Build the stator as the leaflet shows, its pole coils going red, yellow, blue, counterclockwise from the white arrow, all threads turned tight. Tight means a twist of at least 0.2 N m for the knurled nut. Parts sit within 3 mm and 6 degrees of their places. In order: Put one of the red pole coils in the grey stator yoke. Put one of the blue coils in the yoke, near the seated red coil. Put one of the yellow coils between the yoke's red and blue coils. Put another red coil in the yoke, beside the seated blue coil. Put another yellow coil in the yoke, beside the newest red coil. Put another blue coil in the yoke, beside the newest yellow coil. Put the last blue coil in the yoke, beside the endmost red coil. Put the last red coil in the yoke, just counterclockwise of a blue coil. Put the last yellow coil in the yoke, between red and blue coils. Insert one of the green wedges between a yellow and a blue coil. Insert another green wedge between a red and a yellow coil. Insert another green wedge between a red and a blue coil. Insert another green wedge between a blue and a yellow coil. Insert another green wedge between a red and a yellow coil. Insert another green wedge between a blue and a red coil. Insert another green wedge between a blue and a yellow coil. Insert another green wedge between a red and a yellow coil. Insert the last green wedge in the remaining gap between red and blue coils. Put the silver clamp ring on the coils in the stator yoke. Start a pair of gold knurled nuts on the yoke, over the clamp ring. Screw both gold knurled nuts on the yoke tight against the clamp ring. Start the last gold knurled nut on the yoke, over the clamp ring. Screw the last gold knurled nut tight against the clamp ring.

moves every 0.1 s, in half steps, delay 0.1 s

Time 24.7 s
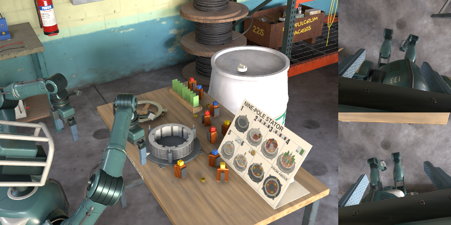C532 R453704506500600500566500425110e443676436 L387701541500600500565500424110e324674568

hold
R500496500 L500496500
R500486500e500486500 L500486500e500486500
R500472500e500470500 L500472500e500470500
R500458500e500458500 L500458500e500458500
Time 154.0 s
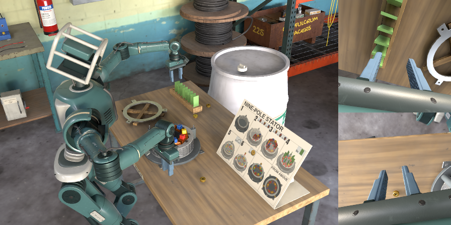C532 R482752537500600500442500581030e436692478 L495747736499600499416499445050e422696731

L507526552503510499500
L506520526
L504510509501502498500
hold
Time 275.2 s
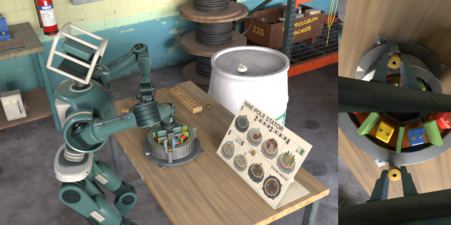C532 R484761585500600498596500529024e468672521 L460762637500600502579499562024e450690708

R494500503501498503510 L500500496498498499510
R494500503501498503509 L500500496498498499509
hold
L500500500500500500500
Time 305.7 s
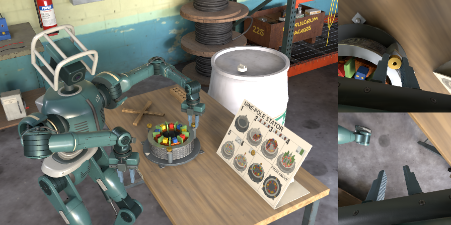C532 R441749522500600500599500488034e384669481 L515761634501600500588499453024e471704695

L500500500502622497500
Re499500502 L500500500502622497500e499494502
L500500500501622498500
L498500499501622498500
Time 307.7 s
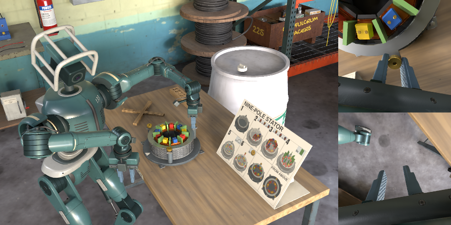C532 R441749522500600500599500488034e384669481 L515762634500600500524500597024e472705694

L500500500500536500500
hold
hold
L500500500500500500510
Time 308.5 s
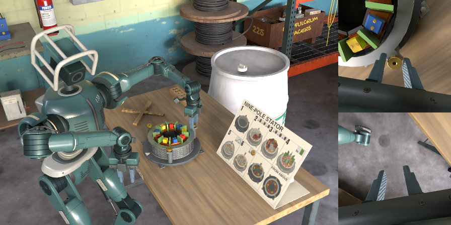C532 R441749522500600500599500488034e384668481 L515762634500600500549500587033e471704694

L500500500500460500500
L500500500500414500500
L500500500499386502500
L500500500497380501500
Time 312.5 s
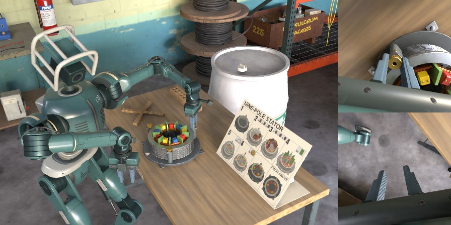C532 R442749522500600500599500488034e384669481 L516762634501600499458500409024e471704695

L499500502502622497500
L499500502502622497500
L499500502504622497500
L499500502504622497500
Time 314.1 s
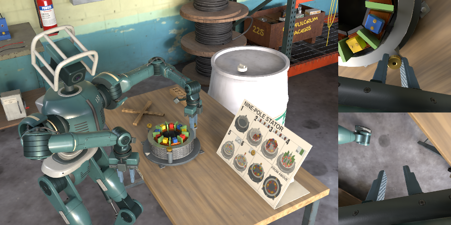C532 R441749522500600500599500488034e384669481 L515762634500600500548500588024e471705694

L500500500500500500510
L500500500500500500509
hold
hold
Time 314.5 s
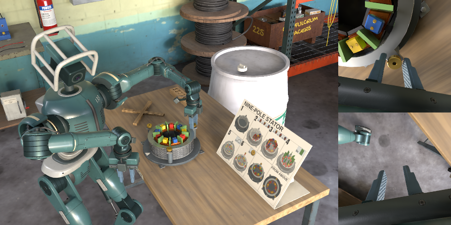C532 R441749522500600500599500488034e384669481 L515762634500600500549500587033e471705694

L500500500500496500500
L500500500500460500500
L500500500500414500500e498494499
L500498500499386502500
L500498500499380502500
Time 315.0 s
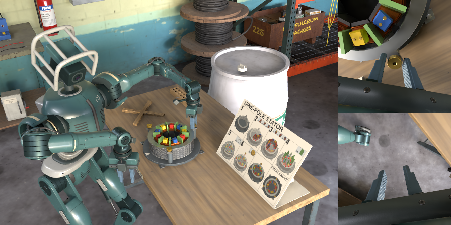C532 R441749522500600500599500488034e384669481 L515762634501600500521500598033e471704694

L500502500499380502500
L500500500500378500500
L500500500499378502500
L500500500499378502500
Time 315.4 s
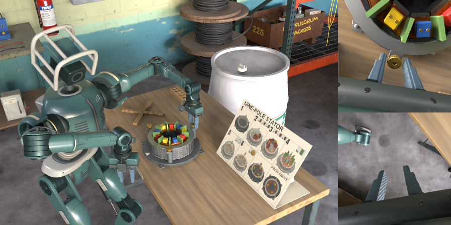C532 R441749522500600500599500488034e384669481 L515762634501600500439500579033e471704695

L500500500499378502500
L500500500499378502500
Re499500502 L500500500500378500500e500494500
L500500500500380500500
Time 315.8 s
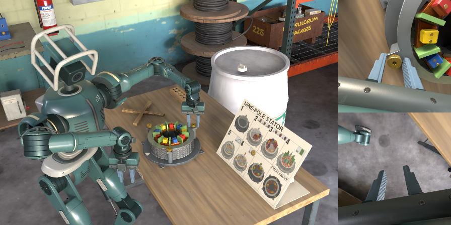C532 R441749522500600500599500488034e384669481 L515762634501600500401501515033e471705695

L501498498497380501500
L500500500497378501500
L499502502499378502500
L500500500499378502500
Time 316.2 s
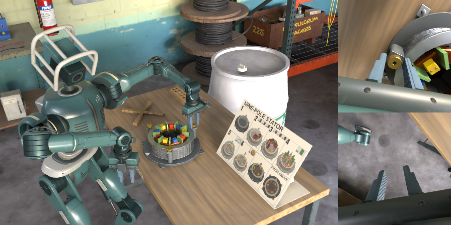C532 R441749522500600500599500488034e384669481 L515762634501600500432501426033e471704695

L500500500499378502500
L500500500499378502500
Re500502500 L500500500499380502500e500494500
L500500500497380501500
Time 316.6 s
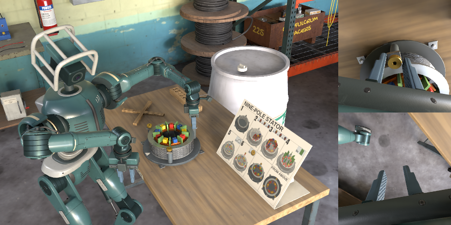C532 R441749522500600500599500488034e384669481 L515762634501600500513500401033e471705695

L500498500498378499500
L497502501499378502500
L500500500499378502500
L501500498499382502467
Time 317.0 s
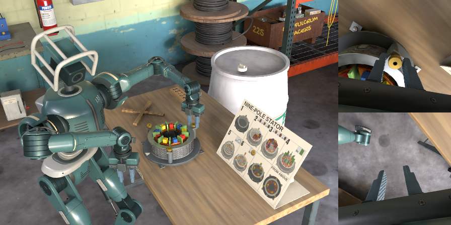C532 R441749522500600500599500488034e384669481 L515762634501600500584499446033e471704695

L500500500500418500500
L500500500500464500500
L499500502500492500500
L500500500500502500500
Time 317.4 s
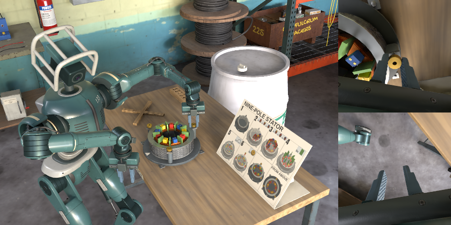C532 R441749522500600500599500488034e384669481 L515762634501600501600499501025e471704694

L500500500500540500500
L500500500500586500500
L499500502501614498500e498496499
L500500500501620498500
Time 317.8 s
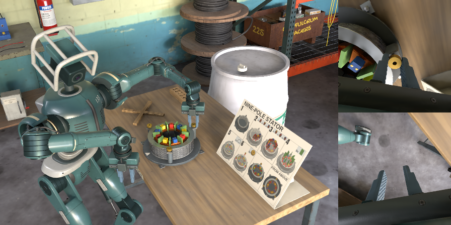C532 R441749522500600500599500488034e384669481 L515762634501600500596499473024e471705694

L500500500501622498500
L500500500501622498500
L500500500501622498500
L500500500501622498500
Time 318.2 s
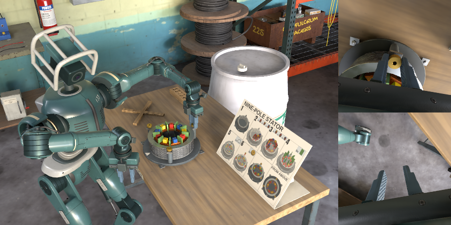C532 R441749522500600500599500488034e384669481 L515762634501600500542500409024e471704694

L500500500501622498500
L500500500501622498500
Re499500502 L500500500501622498500e500494500
L500500500502622497500
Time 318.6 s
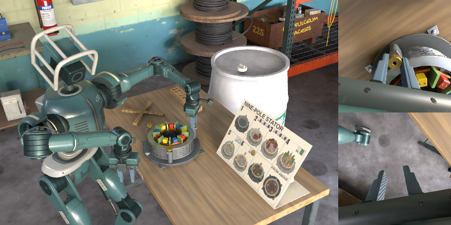C532 R441749522500600500599500488034e384669481 L515762634501600500457500410024e471705695

L500500500502622497500
L500500500502622497500
L500500500502622497500
L500500500502622497500
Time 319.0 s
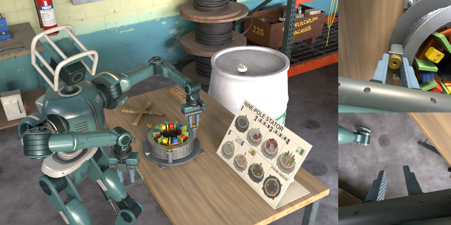C532 R442749522500600500599500488034e384669481 L515762634500600499403500475024e471704695

L500500500501620498500
L500500500501620498500
L500500500501622498500e498496499
Re499506497 L498500499502622497500
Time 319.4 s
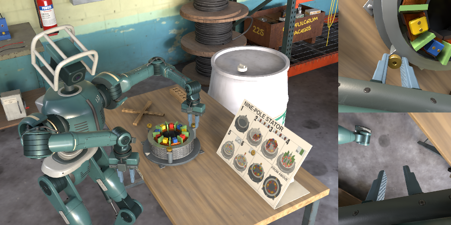C532 R441749522500600500599500488034e384669481 L515762634500600500418500557024e471705694

L498500499502622497500e498496499
L498500499501622498500
L498500499500622500500
L500500500500618500500
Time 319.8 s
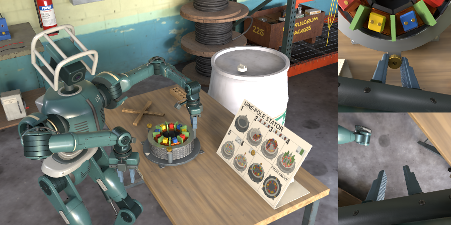C532 R442749522500600500599500488034e384669481 L515762634501600500492500600024e471704694

L500500500501582498500
L499500502501536498500
L499500502500508500500
hold
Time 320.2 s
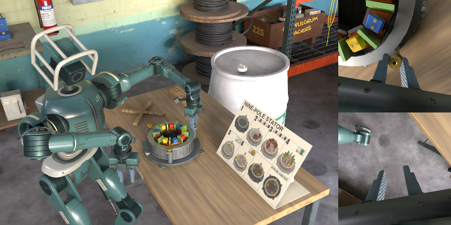C532 R441749522500600500599500488034e384669481 L515762634501600500548500588024e471704694

hold
L500500500500500500510
L500500500500500500509
hold
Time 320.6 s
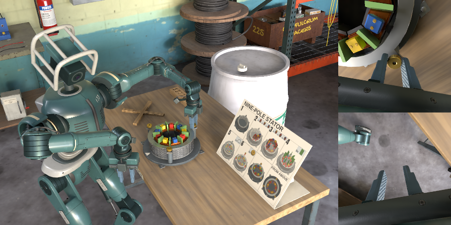C532 R441749522500600500599500488034e384669481 L515762634501600500548500588032e471704695

hold
L500500500500496500500
L500500500500460500500
L500500500500416500500
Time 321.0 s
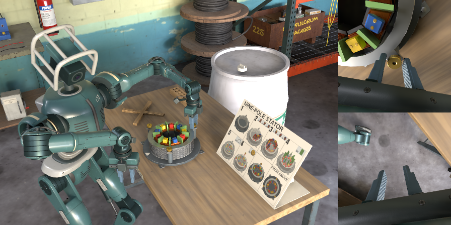C532 R441749522500600500599500488034e384669481 L515762634501600500545500589033e471704695

L498500499499388502500
L498500499499380502500
Re499500502 L500500500499378502500e500494500
L502500501499378502500
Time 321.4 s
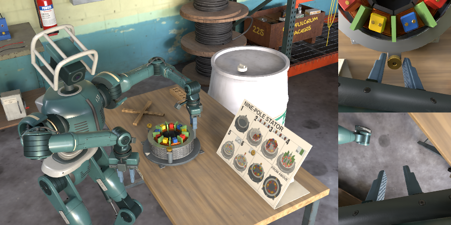C532 R441749522500600500599500488034e384669481 L515762634501600500479500598033e471705695

L500498500497378501500
L500500500499378502500
L500500500499378502500
L500502500499378502500
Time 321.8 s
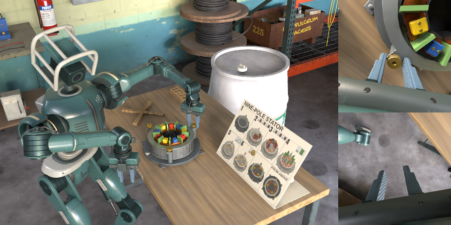C532 R441749522500600500599500488034e384669481 L515762634501600500407501537033e471704695

L500500500499378502500
L500500500499378502500
L500500500499378502500
Re500502500 L500500500499378502500e500494500
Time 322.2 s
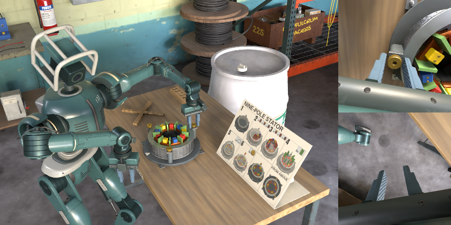C532 R441749522500600500599500488034e384669481 L515762634501600500412501452033e471705695

L500500500499380502500
L501498498500380500500
L500502500499378502500
L500500500499378502500
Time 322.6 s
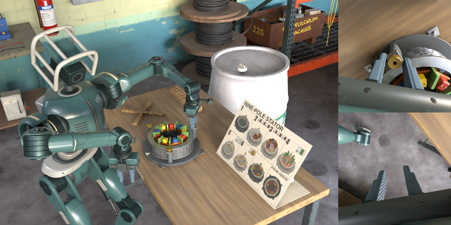C532 R441749522500600500599500488034e384669481 L515762634501600500480501402033e471704695

L499500502497378501500
L500500500499378502500
L500500500499378502500
L500500500499378502500e501496498
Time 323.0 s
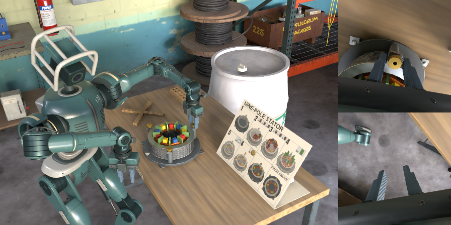C532 R441749522500600500599500488034e384669481 L515762634501600500562500422033e471705695

L500500500500378500500
L500500500498382499467
L500500500498418499500
L500500500500464500500
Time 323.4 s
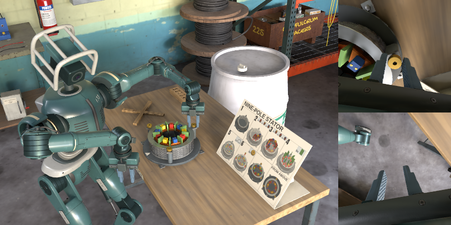C532 R441749522500600500599500488034e384669481 L515762634501600501599499486030e471704694

hold
L500500500500504500500
L500500500500540500500
L500500500500586500500
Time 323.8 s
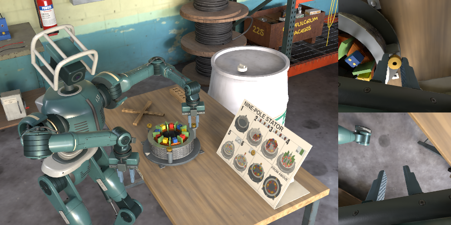C532 R441749522500600500599500488034e384669481 L515762634501600501600499499024e471704694

L500500500500616500500
L500500500501622498500
Re499500502 L500500500501622498500e500494500
L500500500501624498500
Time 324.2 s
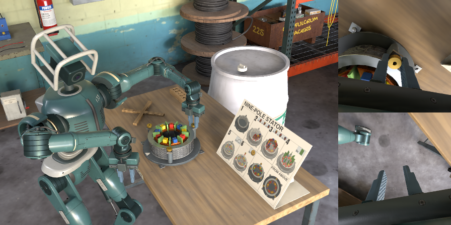C532 R441749522500600500599500488034e384669481 L515762634501600500568499427024e471705695

L500500500501624498500
L500500500501624498500
L500500500501622498500
L500500500502622497500
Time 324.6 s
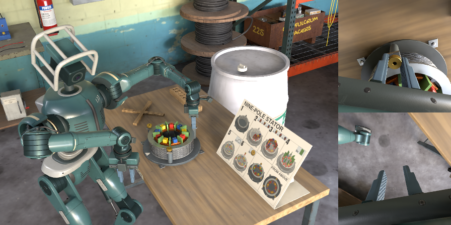C532 R441749522500600500599500488034e384669481 L515762634501600499486500401024e471704695

L500500500502624497500
L500500500504624497500
L500500500503624499500
Re500502500 L500500500501624498500e500494500
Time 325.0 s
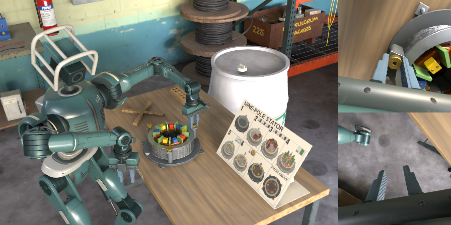C532 R441749522500600500599500488034e384669481 L515762634501600500415500447024e471705695

L500500500501624498500
L500500500502622497500
L500500500502622497500
L500500500501624498500
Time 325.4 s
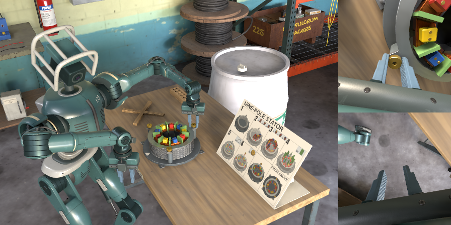C532 R441749522500600500599500488034e384669481 L515762634500600500402500522024e471704694

L500500500499624497500
L500500500499622497500
L500500500501604498500
L500500500501584498500
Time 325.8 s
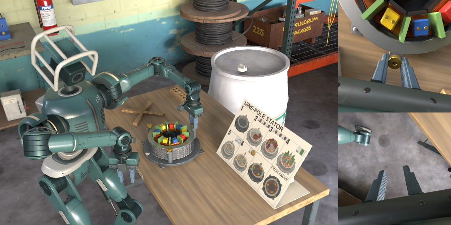C532 R441749522500600500599500488034e384669481 L515762634500600500464500593024e471705694

L500500500501562498500
L500500500501548498500
L500500500500530500500e498494499
L500500500500514500500
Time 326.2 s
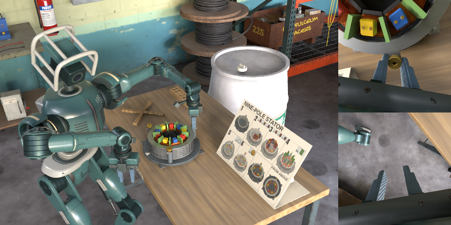C532 R441749522500600500599500488034e384669481 L515762634501600500503500600024e471705694

hold
hold
L500500500500512500500
L500500500500520500500
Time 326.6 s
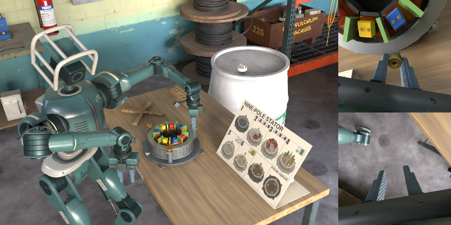C532 R441749522500600500599500488034e384669481 L515762634500600500506500600024e471704694

L500500500500518500500
hold
hold
L500500500500502500510
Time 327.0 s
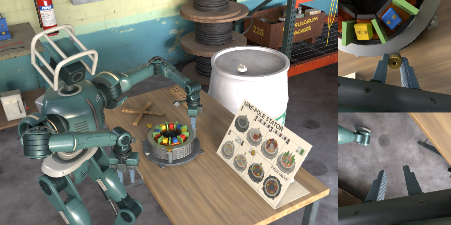C532 R441749522500600500599500488034e384669481 L515762634500600500514500599024e472704694

hold
hold
hold
L500498500
L500486500
